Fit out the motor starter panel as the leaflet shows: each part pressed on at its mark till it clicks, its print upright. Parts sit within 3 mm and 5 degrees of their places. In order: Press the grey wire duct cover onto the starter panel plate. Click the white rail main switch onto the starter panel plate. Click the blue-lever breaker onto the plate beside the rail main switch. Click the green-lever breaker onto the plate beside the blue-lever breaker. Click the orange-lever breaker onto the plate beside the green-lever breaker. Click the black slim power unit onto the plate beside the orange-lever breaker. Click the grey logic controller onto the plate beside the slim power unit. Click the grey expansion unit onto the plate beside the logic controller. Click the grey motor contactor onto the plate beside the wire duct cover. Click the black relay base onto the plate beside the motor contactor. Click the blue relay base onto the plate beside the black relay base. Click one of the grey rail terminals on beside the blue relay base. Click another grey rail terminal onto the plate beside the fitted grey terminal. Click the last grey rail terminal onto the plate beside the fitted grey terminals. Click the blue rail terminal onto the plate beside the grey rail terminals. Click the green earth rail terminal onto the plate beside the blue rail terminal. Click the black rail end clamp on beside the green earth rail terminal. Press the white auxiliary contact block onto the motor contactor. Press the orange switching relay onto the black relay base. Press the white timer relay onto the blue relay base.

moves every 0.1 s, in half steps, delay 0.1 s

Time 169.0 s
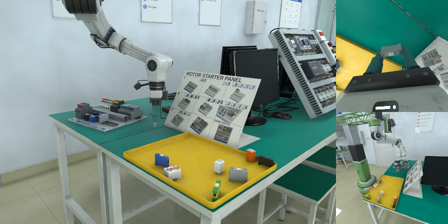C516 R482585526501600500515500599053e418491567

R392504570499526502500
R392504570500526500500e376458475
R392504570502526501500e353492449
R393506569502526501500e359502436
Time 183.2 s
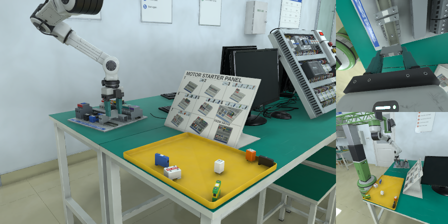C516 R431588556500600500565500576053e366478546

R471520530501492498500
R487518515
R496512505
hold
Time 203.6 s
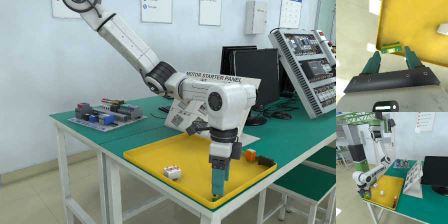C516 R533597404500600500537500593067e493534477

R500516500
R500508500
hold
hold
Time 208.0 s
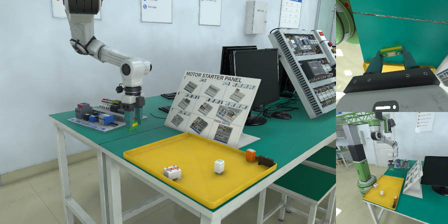C516 R460587514500600500554500584053e396494561

R428500610500506500500e417408486
R428502610500506500500e407434467
R430504608500504500500e407464451
R436506598500504500500e432472459
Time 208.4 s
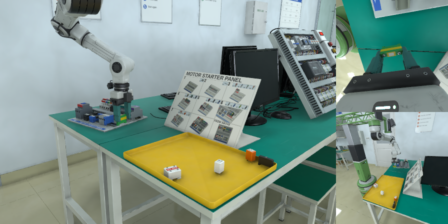C516 R443587540500600500558500582053e377480554

R444510586501504498500e448488463
R453514573501504498500e459502467
R463516555500504500500e474508478
R477516533e488514487
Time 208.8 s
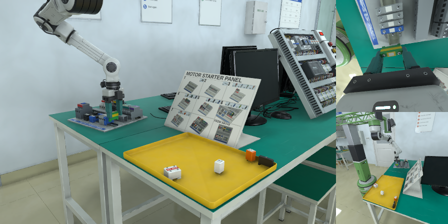C516 R432590556500600499560500580053e369479548

R490514515e494520489
R497508503
R500502500
hold
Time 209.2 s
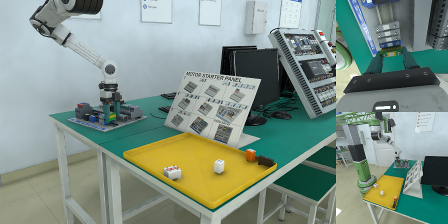C516 R431592558500600500560500580053e368481546

hold
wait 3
R497504503
R493510505
R495514503
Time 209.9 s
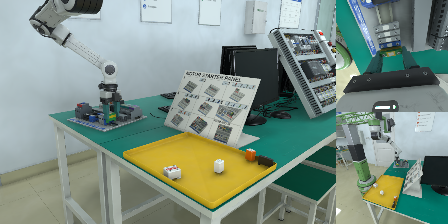C516 R430593558500600500560500580053e368482546

R499516502
R502516501e498520493
R500518500e495528488
R500516500e492528485
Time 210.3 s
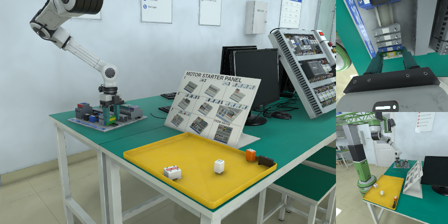C516 R430596558500600500560500580053e367485545

R500520500e493532483
R500520500e498524490
hold
R500512500
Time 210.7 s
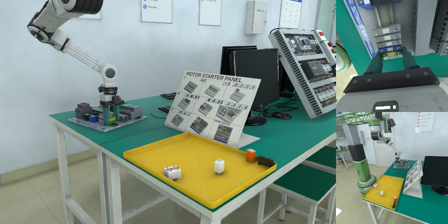C516 R430596558500600500560500580053e366488543

R500506500
R500500500
R500496500
R500494500
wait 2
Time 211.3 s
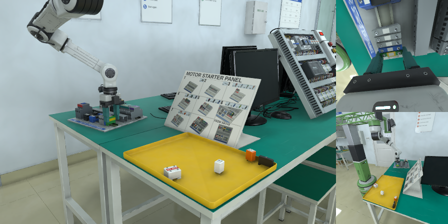C516 R430596558500600500560500580053e366487543

R501498498500500500510
R500500500
hold
hold
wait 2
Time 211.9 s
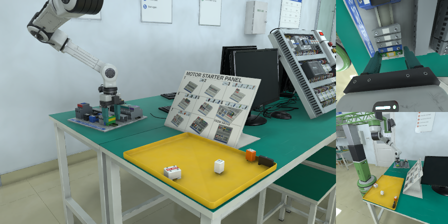C516 R430596558500600500560500580063e366488543

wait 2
R501478498
R504452498
R516422490500496500500
R532408475500490500494
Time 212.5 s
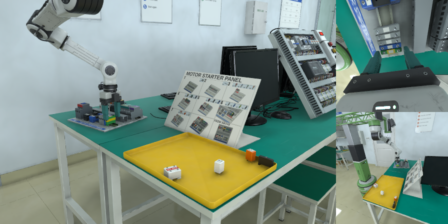C516 R431587558500600500559500580063e365482543

R558414455500484500500
R581434440500478500500
R596460429500474500500
R602480425500474500500
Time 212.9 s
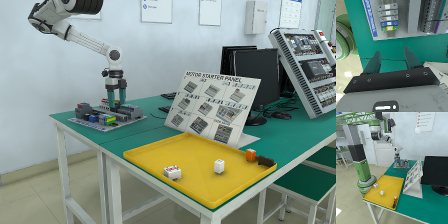C516 R447573546500600501547499588058e371481549

R605496422497474500500
R604506423497472500500
R602510422500470500500
R602512422500472500500
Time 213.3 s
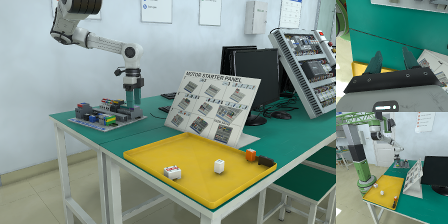C516 R466573532500600499531501595057e392498558

R604512423500472500500
R604512423500472500500
R604510423500472500500
R602510422500472500500e631562474
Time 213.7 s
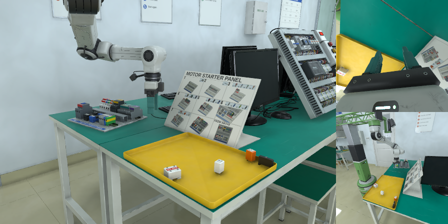C516 R488575516500600500511501599057e420515557

R604512423501472498500
R604512423501472498500
R604512423501472498500
R602510425500472497500e615530441
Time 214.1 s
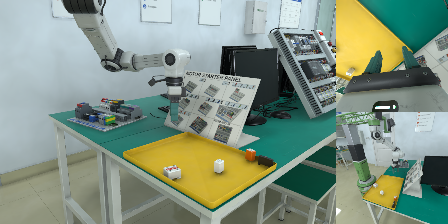C516 R510578500499600500490500599057e447526547

R602510425498472499500e609520438
R604510426500472497500e607512434
R604512423501472498500e604506429
R605512424501472498500e601496426
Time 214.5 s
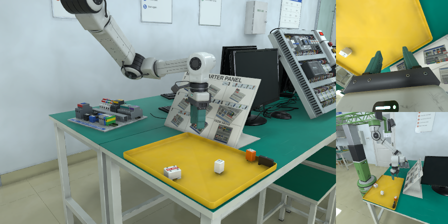C516 R532580484499600500469500595057e471529533

R605510424500474497500e595486424
R607510426500474497500e592478421
R607512426500472497500e589472416
R605512427500472497500e584466412
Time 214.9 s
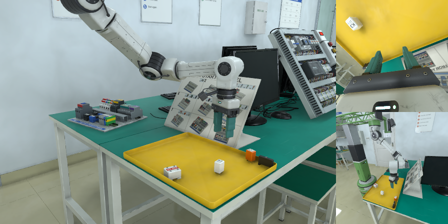C516 R556584466498600500449499586057e491525516

R597512434498476496500e575462411
R588514441498478496500
R573516452501482496500
R558518463501486496500
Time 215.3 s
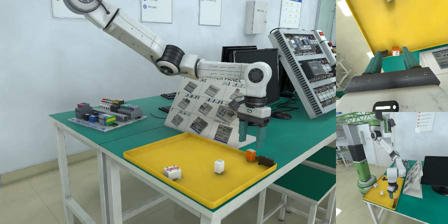C516 R572587454498600500436499577057e505517497

R540516479500490497500
R523514491
R511506499
R504502501500500497500
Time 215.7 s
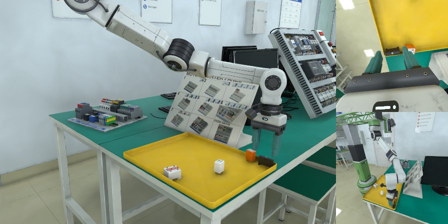C516 R579591449499600500432499573057e509514489

hold
hold
hold
hold
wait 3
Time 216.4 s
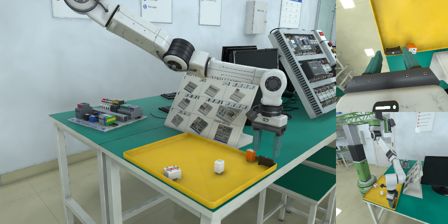C516 R579591450500600500432500573057e508514489

R502498501
hold
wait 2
R500512503500502500500
R499524504
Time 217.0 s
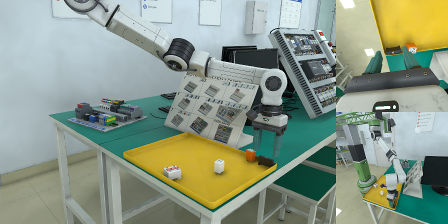C516 R580591450500600500432500574057e509514489

R497532503
R500532500
R500524500
R500514500
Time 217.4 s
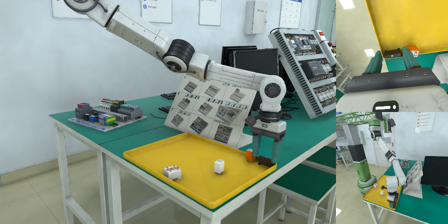C516 R579597450499600500432500574057e508515486

R500506500
hold
R500500500
R500500500501500498460
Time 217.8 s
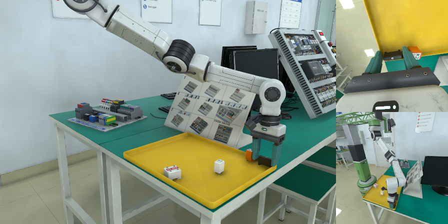C516 R579599450500600500432500574057e508515485

R500500500501500498460
R500500500500500500460
hold
R500500500500500500460
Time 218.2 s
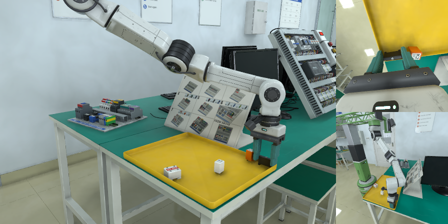C516 R579599450500600500432500574049e508515485

R500500500500502500490
R500500500500500500490
R500500500500500500490
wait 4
R499476502
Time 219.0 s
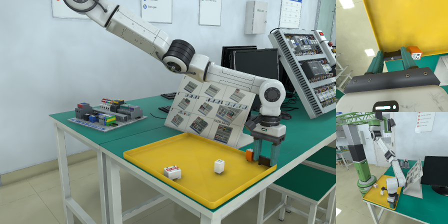C516 R579599450500600500433500574049e508515485

R499448502
R499412502
R493392505500498500500e504482554
R472386520500490500500e494488571
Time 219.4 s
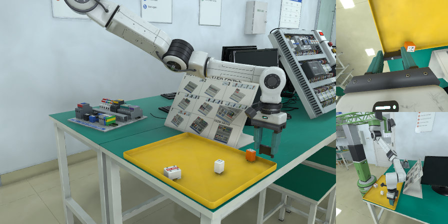C516 R579583451501600500432501574049e508514494

R446400538499482502500e476504583
R420434558499472502500e451528590
R403470572500466503500
R393498577500464503500
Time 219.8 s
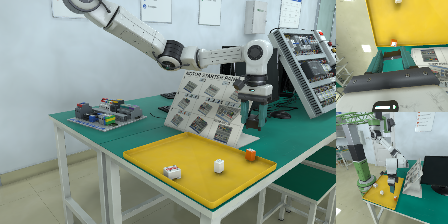C516 R564568462501600500420501560049e498519513

R393510577500462503500e408552579
R393516577500462503500e411524590
R392518579500462503500e412500598
R392518579500462503500e408488597
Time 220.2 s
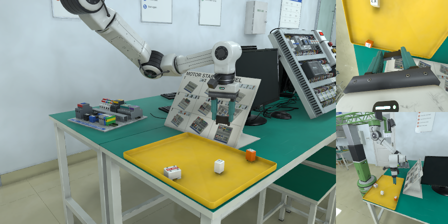C516 R542571478502600500407501537049e478525531

R391518577500464503500e394498580
R392516579499464502500e387496572
R391516577497462503500e378494564
R391518580499462504500e369500548
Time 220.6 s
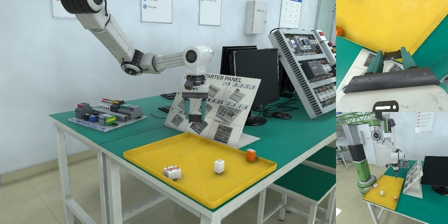C516 R516575496501600500400501508049e455524547

R392518579500462503500e359504531
R393516577500462500500e354500519
R392516579500462500500e350490511
R392516579500462503500e350484499
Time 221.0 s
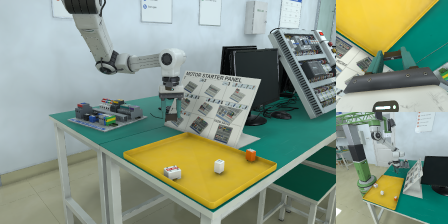C516 R496578510501600500401501484049e423524551

R394516580500462503500e353476489
R395516578499464502500e357468479
R393516577499464502500e362464470
R393516577500462500500e368470451
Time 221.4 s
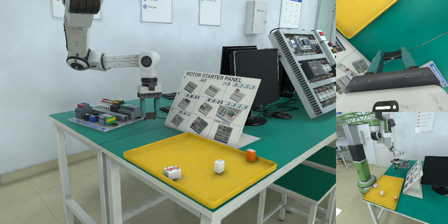C516 R474581527500600500409500458049e393518547

R393518577500462500500e379476438
R393518577500464500500
R395518576500464503500
R403518572500466503500
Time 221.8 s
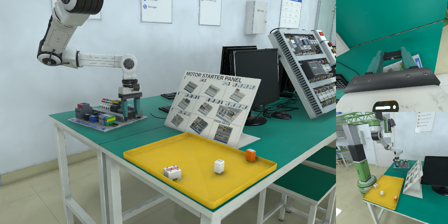C516 R451585543500600500424500435049e370512533

R415520564500470500500
R429522552501476498500
R443524541502480501500e474492472
R465522525502488501500e488496487
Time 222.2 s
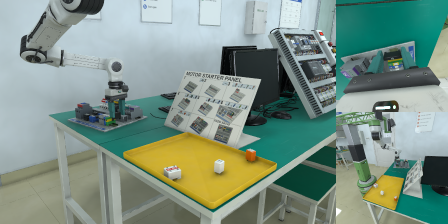C516 R435590555500600500439500421049e361510525

R484518512500494500500
R495512503
R499504502
hold
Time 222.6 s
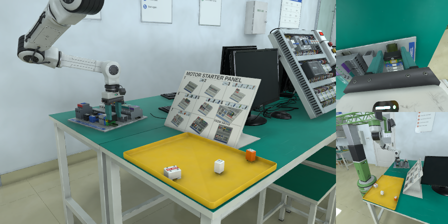C516 R433592556500600500440500420049e361510524

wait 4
R496506502
R492512503
R495514503
R499514502
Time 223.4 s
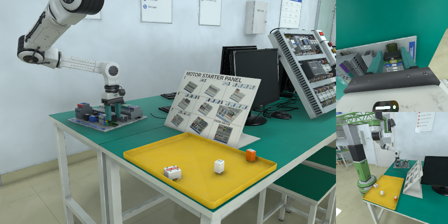C516 R432594556500600500440500420049e361510523

R500518500
R500518500
R500516500
R500520500
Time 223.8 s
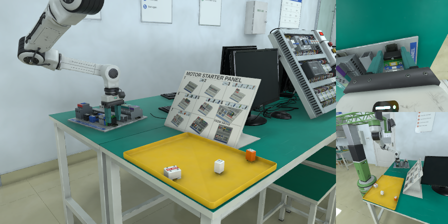C516 R432596557500600500440500420049e361511523

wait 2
R498514499
R498506499
R498500499
R500496500
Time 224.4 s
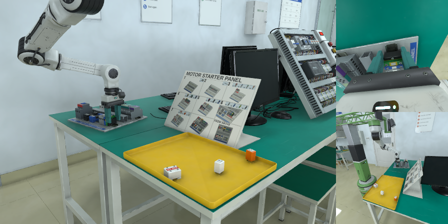C516 R432596557500600500440500420049e361512523

hold
hold
R500498500500500500510
R500500500
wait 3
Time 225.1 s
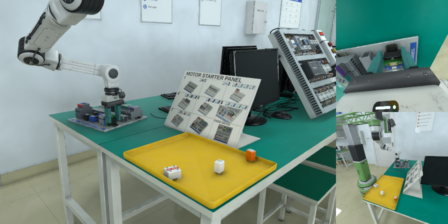C516 R432596557500600500440500420059e361512523

hold
hold
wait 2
R501478498
R504454495500502500500
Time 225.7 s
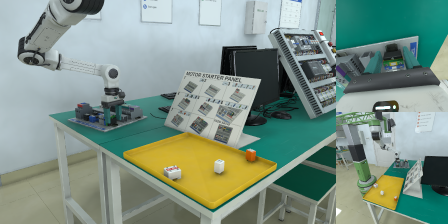C516 R432595557500600500440500420059e361511523

R513432479500510500500e488466514
R525422456500522500490e490460521
R540432426500536500500e499468526
R553454406500544500500
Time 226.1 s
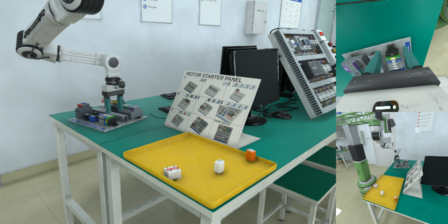C516 R439579545500600501425501433059e359504526

R559476395500548500500
R560492391499552502500
R560502391499552502500
R560508391498552499500
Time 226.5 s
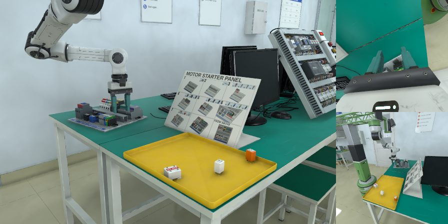C516 R450578525500600501408500461049e369508535

R562512389498552499500e593550546
R562512389500552500500e611558543
R560512391499552502500e624566531
R559510390499550502500
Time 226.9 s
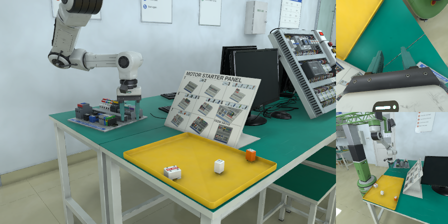C516 R463580502500600500400500498049e391520543

R560510391500550500500
R560512391500552500500
R560512391500552500500
R562512389498552499500
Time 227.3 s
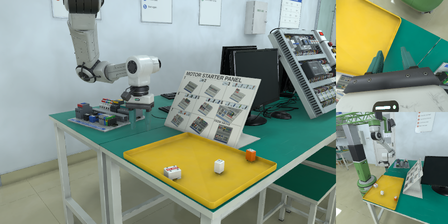C516 R476583479500600500406500535049e420536539

R562512389498552499500
R560512391500552500500
R560512391500550500500
R559514392498550499500
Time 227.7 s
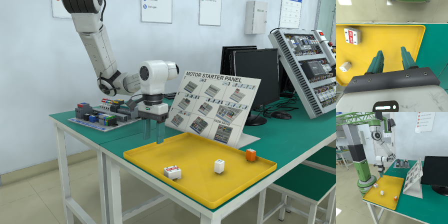C516 R489585456499600500426499568049e444546523

R553516403500546497500
R546518416500540497500
R541520432498532499500e561498455
R533520447498526499500e562488474
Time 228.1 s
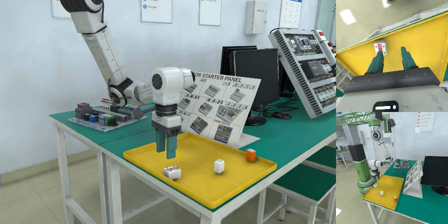C516 R499589438499600500450499586049e457550507

R523518467500516497500
R513516485500508497500
R508510497
hold
